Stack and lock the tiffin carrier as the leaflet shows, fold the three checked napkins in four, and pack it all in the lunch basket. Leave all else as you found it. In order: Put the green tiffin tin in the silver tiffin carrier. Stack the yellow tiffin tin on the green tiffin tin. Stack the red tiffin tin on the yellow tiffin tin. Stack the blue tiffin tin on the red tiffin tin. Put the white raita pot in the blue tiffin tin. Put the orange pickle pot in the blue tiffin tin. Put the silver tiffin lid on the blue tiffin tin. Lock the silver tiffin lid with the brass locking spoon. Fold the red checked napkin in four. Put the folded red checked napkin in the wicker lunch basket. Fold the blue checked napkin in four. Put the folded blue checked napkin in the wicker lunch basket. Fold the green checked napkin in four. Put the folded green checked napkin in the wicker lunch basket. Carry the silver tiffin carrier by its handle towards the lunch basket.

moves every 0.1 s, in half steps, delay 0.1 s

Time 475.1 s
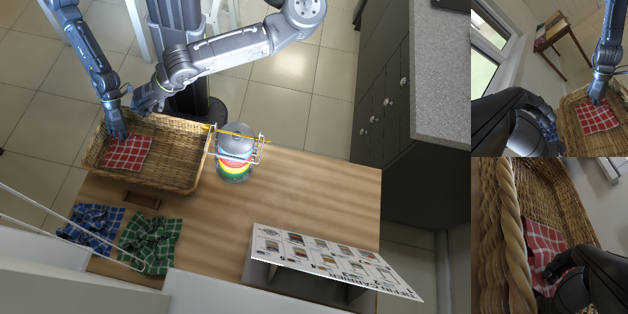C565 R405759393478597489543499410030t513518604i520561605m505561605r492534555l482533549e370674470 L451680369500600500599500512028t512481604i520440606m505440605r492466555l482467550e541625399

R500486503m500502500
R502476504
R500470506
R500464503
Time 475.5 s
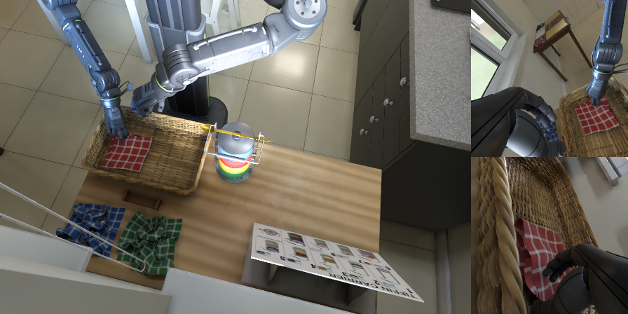C565 R405756394478597489543500410034t513516604i520562605m506563605r492534556l482533550e369674471 L451680369500600500599500512028t512481604i520440606m505440605r492466555l482467550e541625399

R500460500
R501452496498504496500
R499444492498508490500
R499438489496512489500
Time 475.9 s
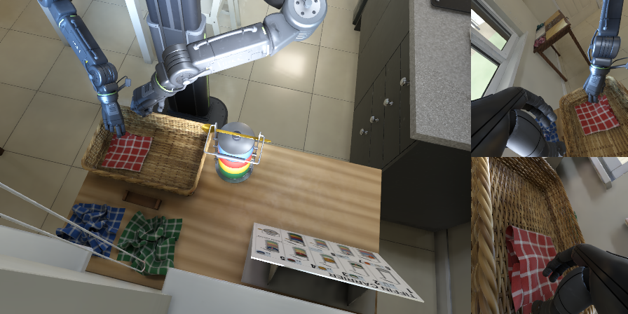C565 R405749393479597489542499409034t513516604i520562605m506563605r492534556l482533550e365673473 L451680369500600500599500512028t512481604i520440606m505440605r492466555l482467550e541625399

R498436487496512489500
R499434486496512489500
R499436486496512489500
R498446487496512489500e484492500
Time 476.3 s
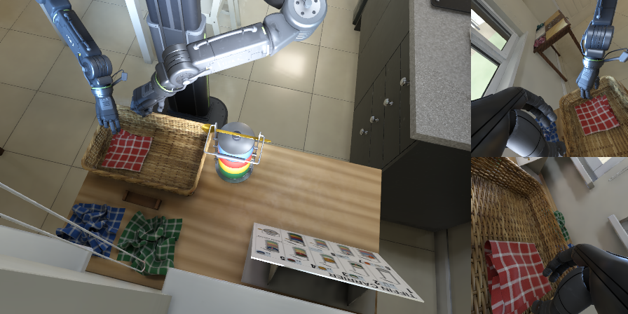C565 R405736390486598488534494406034t513516604i520562605m506563605r492534556l482533550e361671475 L451680369500600500599500512028t512481604i520440606m505440605r492466555l482467550e541625399

R499460492496508492500
R498476496
R498488499498502499500
hold
